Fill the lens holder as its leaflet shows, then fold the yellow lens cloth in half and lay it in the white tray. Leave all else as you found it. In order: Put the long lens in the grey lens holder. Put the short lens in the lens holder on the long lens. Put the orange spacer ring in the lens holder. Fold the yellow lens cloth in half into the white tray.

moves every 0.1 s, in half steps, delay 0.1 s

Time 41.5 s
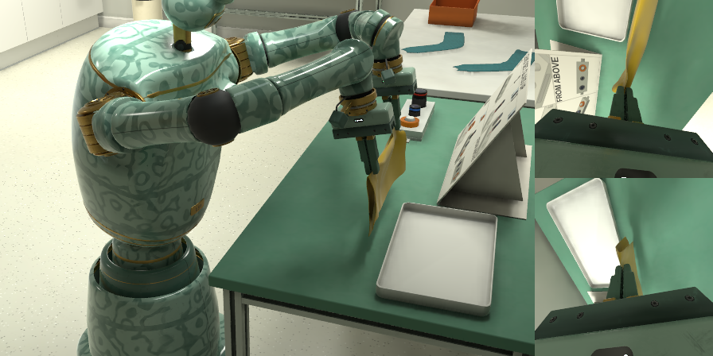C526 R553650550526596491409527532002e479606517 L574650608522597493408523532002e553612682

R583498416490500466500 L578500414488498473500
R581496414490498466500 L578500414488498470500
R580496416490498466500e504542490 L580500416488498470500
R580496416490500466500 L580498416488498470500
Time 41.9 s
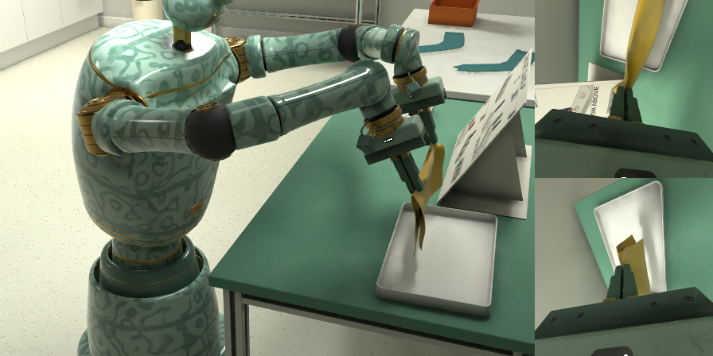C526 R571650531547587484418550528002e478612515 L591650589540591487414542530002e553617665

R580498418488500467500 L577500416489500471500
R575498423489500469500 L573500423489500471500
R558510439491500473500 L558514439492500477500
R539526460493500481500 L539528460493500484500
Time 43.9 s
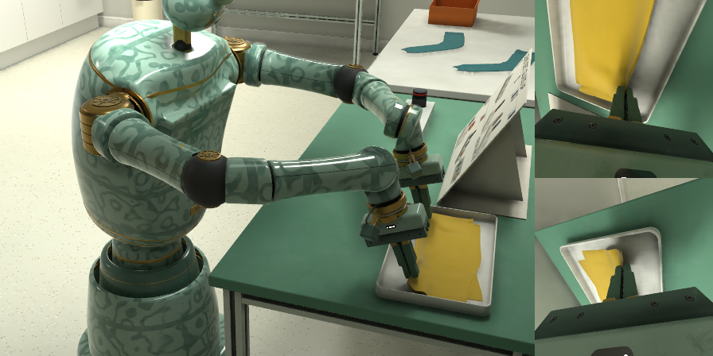C526 R566685515535593488412537529002e476630510 L586685574530595490410531530002e551636650

hold
hold
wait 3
R499496501
hold
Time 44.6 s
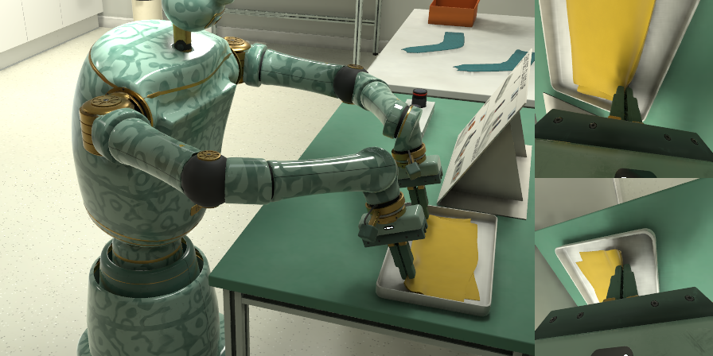C526 R565686516533594489411534530002e476630510 L584686575528596491409529530002e551636650

R499498501
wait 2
R499498501500500500522 L499500499500500500521
hold
L499498501
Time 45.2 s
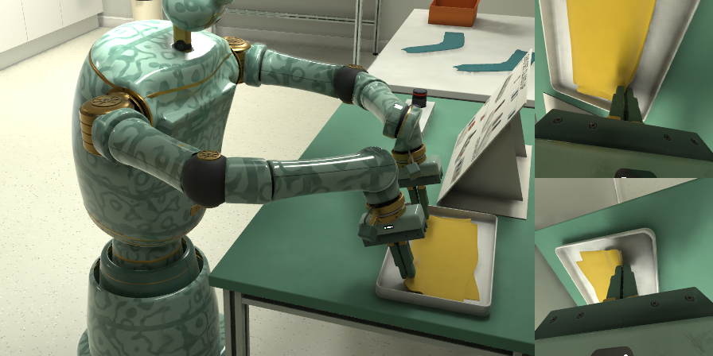C526 R565686516533594489411534530002e476630510 L584686575528596491409529530004e551636650

hold
R500490500 L499486501
R500474500 L499466501
R501460499500500497500 L494444503
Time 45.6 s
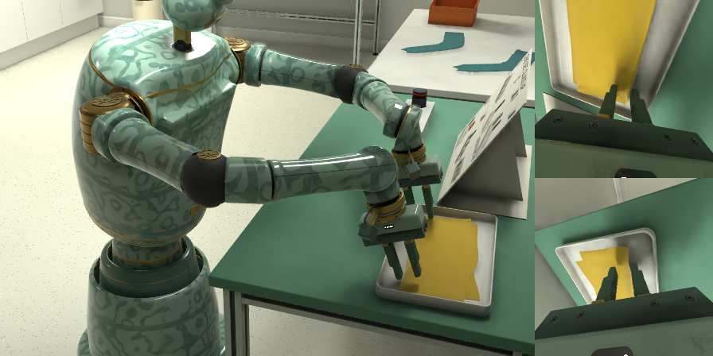C526 R565685516532594489411534530024e476630510 L584685575528596491409529530023e551636650

R507454493499500496500 L483428505
R523466481496500490500 L463430513e507450519
R545490469495500483500 L437442524
R558510459492500477500 L420450532
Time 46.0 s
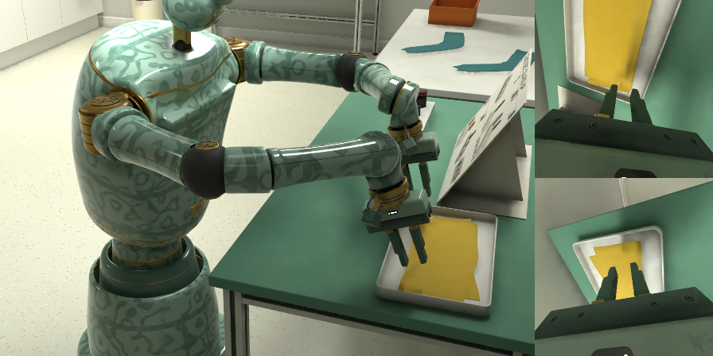C526 R567677514536592488412538529024e476626510 L580672576528596490409530530023e552628652

R562514455491500473500 L411454535503500500500
R553514460494500476500 L419462531
R538510470493500481500 L440472524
R524506482496500487500 L464484515
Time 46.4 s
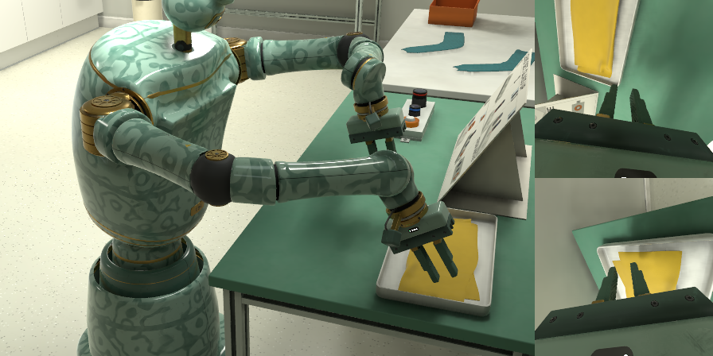C526 R580680505551585483420553527024e480632513 L563662583529595490410530530023e553618659

L484494507
hold
hold
hold
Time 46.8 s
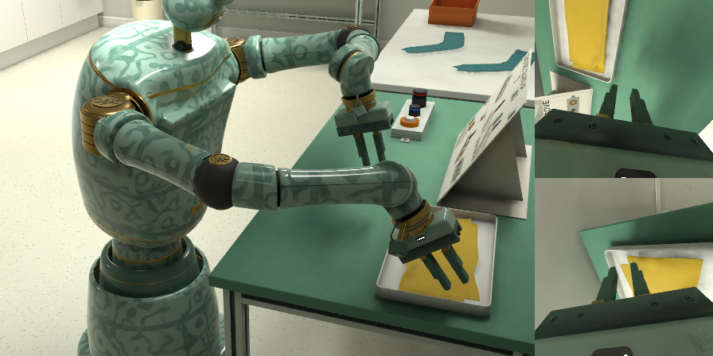C526 R583681503555581482423558526024e480634514 L559660584528596491409530530023e552615660

R503510497500502500476
R507522496
R509528497
R507528499
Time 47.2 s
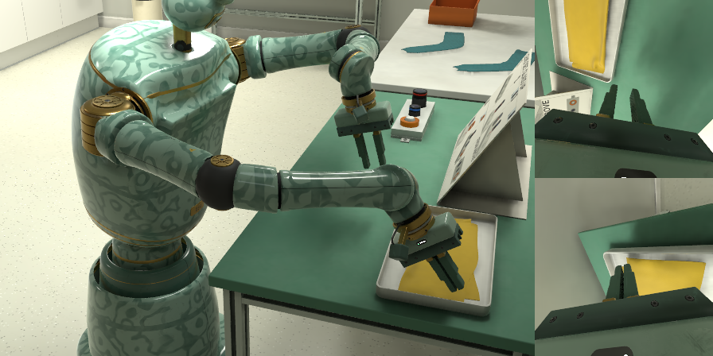C526 R584683502555582481423558526000e482635516 L559660584528596491409529530023e552615660

R501522499
R500514500
R499508501
R499502501
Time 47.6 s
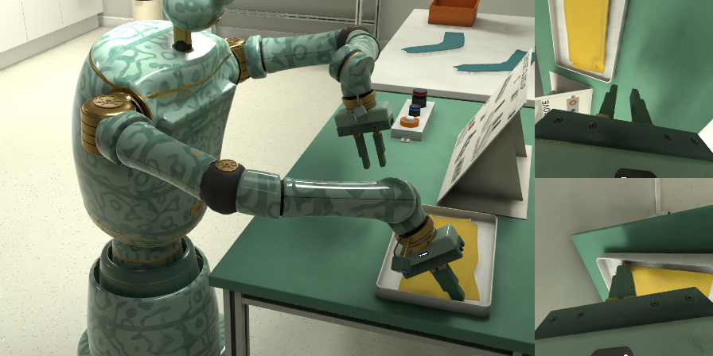C526 R585689502555581481423558526000e483638517 L559660584528596491409529530023e552615660

hold
hold
R499504501
R499506501
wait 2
R506506500
R514506498
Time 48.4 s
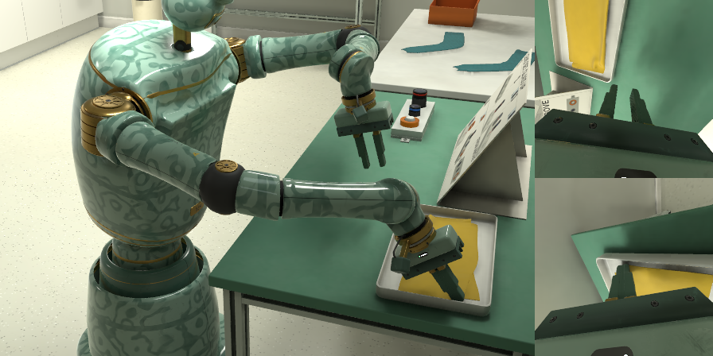C526 R584689502555581481423559526000e482638517 L558660584528596491409529530023e552615660

R520506498
R520506498
R520506498
R517506498
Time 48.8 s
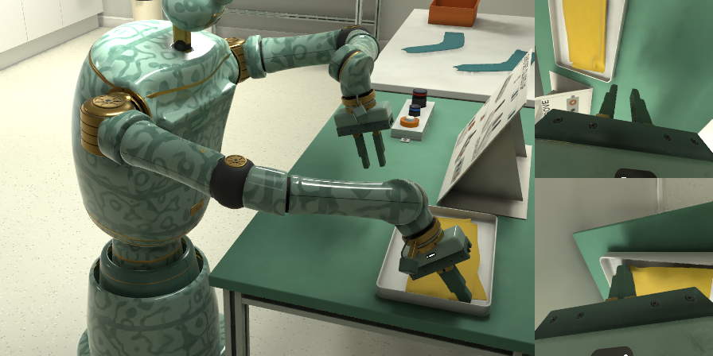C526 R588689501555581482423558526000e487638523 L558660584528596491409529530023e552615660

hold
hold
hold
hold
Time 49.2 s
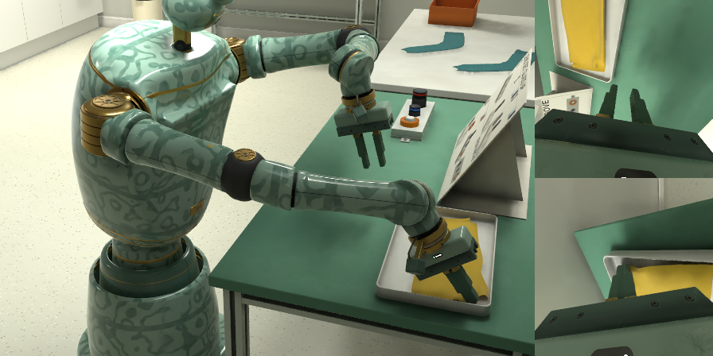C526 R590689501555581482423558526000e490638529 L558660584528596491409529530023e552615660

R500492500
R497476500
R491452503
R484438504
R487458504
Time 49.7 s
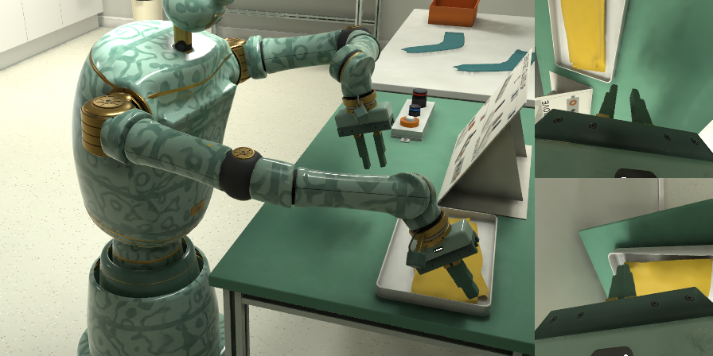C526 R590684501555581481423558526000e489635525 L559660584528596491409529530023e552615660

R494486503
hold
hold
R483488505499498499524
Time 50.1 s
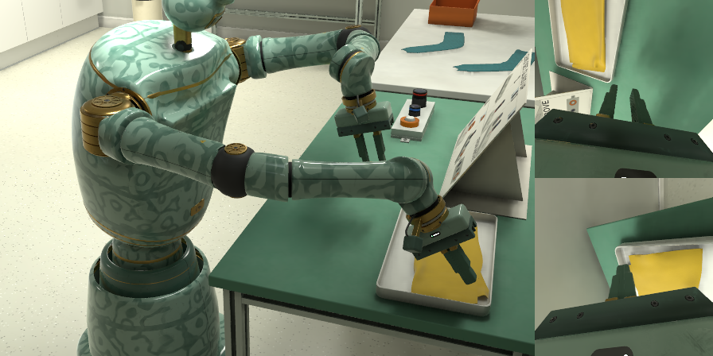C526 R589679501555582481423558526000e487632522 L559660584528596491409529530023e552615660

R464480512
R443470518500500500500
R427462525e438482435
R417460529
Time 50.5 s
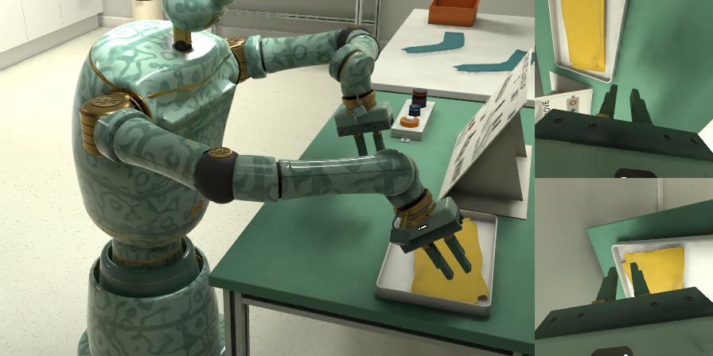C526 R582675504556581481423559525024e479630513 L559660584528596491409529530023e552615660

R416458530
R417458529
R423462526
R440472521501498504500
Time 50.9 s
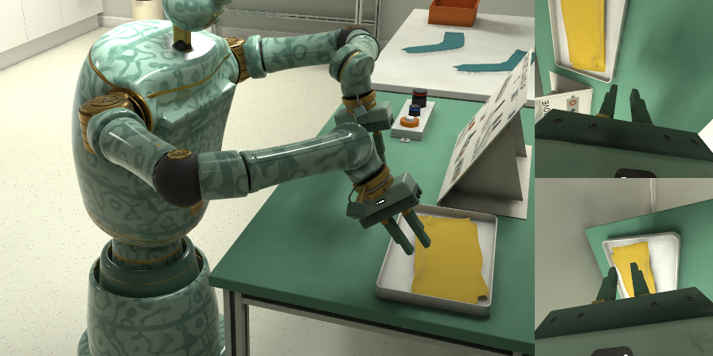C526 R564665510556580481424560525024e465625501 L559660584528596491409529530023e552615660

R460480513
R480490508
hold
hold
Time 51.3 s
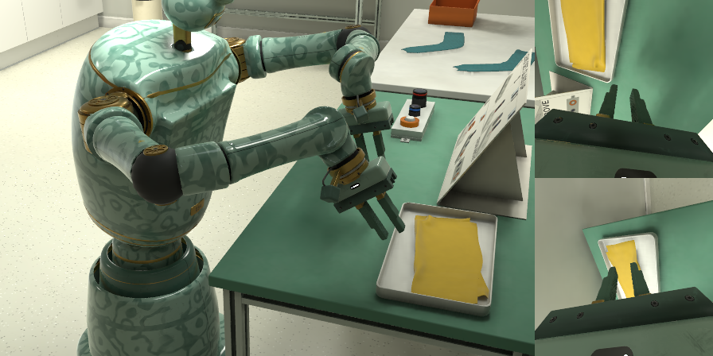C526 R555661513555581482423558525024e458622497 L559660584528596491409529530023e552615660

hold
hold
hold
hold
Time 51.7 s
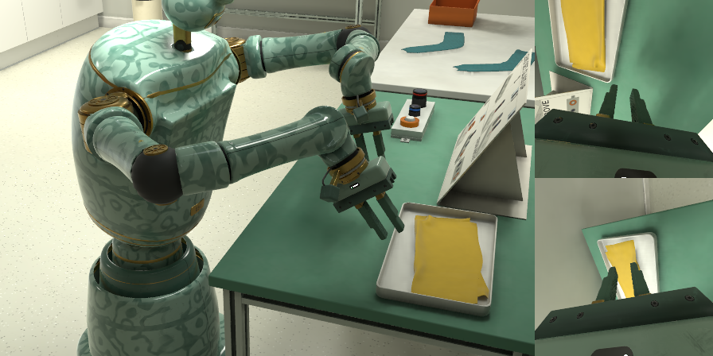C526 R555661513555581482423558525024e458622497 L559660584528596491409529530023e552615660

hold
hold
hold
hold
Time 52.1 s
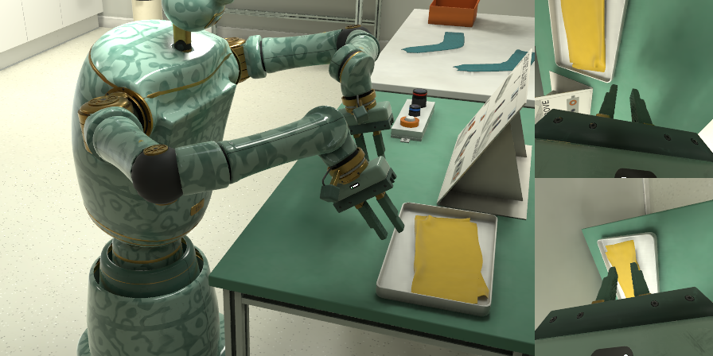C526 R555661513555581482423558525024e458622497 L559660584528596491409529530023e552615660

done
